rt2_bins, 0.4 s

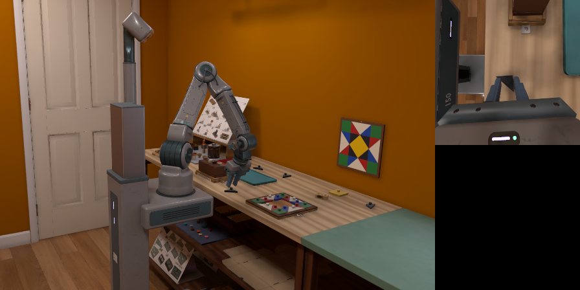R 335 -15 40, -4 39 -92, 100 10 -1, 28. Base. Camera -696 -1499 604, 53 82 -21, 85 -53 2

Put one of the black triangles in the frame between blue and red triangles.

0 127 131 120 128 128 128 191 128 128 128
